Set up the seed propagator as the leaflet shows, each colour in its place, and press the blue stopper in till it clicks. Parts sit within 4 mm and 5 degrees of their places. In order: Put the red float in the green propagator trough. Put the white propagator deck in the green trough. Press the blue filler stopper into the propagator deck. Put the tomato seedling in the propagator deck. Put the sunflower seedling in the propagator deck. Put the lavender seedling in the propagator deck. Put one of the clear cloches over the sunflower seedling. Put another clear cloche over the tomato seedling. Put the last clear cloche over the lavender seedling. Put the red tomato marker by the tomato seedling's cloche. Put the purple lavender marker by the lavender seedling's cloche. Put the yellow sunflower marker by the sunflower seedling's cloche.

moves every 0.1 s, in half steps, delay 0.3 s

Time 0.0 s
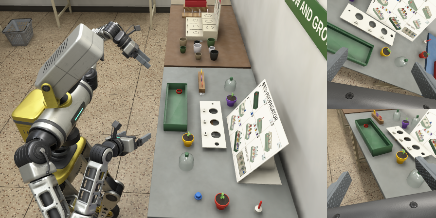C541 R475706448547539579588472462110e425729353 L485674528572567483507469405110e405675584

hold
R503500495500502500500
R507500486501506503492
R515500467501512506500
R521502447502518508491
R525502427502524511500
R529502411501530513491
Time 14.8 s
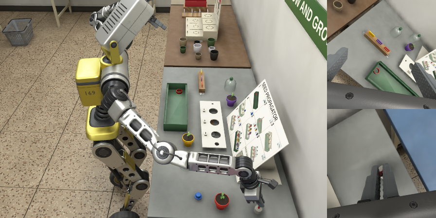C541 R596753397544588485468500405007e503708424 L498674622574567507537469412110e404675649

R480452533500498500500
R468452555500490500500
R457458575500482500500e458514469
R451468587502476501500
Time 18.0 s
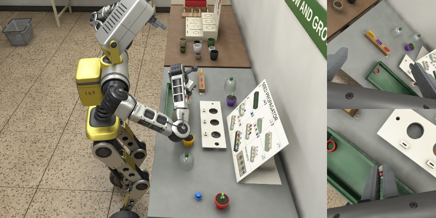C541 R534731547532588534574500432007e517717463 L498674622574567507537469412110e404675649

R479496604501480498500
R479500604500478500500
R479506599502476501500e482488577
R482516584503480499500
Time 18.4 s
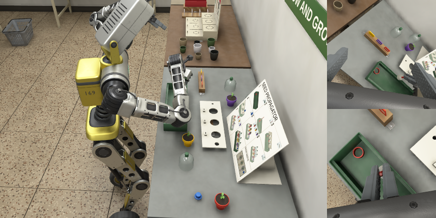C541 R530730571526588539584500445007e519714482 L498674622574567507537469412110e404675649

R486526563503488499500
R494526537500494500500
R500522514500498500500
R501514503
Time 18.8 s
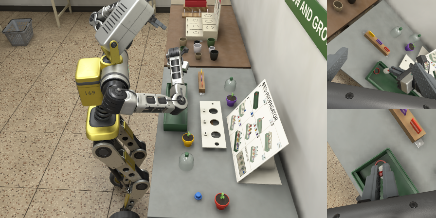C541 R525733591520588542591500459007e516710499 L498674622574567507537469412110e404674649

hold
hold
hold
R498510499
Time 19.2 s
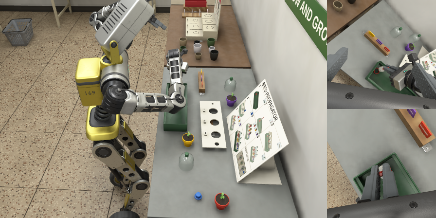C541 R525737594519588543592500460007e514711502 L498674622574567507537469412110e404674649

R496522499
R496540499502500501500
R496550499
R498548499
R500536500
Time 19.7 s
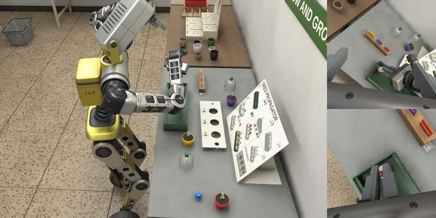C541 R525739594519588543592500460007e513712502 L498674622574567507537469412110e404674649

R500528500
R500520500
hold
R500504500
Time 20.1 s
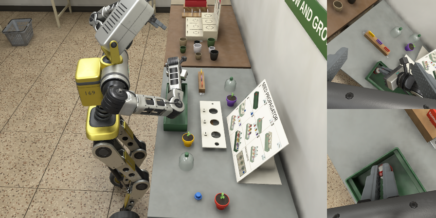C541 R524749594518588544592501460007e512717500 L498674622574567507537469412110e404674649

R500500500
hold
hold
hold
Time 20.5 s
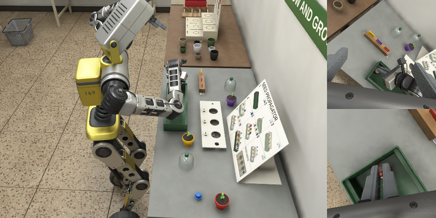C541 R524751594518588544592501460007e511718499 L498674622574567507537469412110e404674649

Le510510507
Le521518512
Le529522515
Le530524516
Le530524516
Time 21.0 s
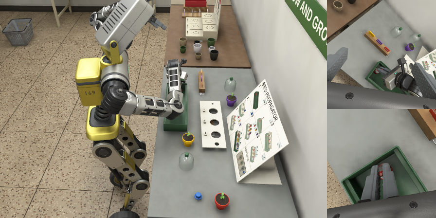C541 R524751594518588544592501460007e511718499 L498674622574567507537469413110e405675650

Le528518512
Le522514510
Re500500500 Le520514506
hold
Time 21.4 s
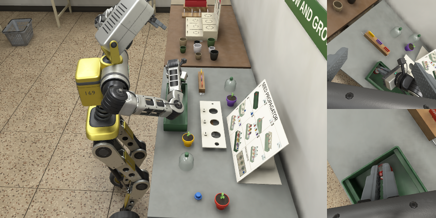C541 R524751594518588544592501460007e511718499 L498674622574567507537468412110e413681653

hold
hold
hold
R500500500500500500515
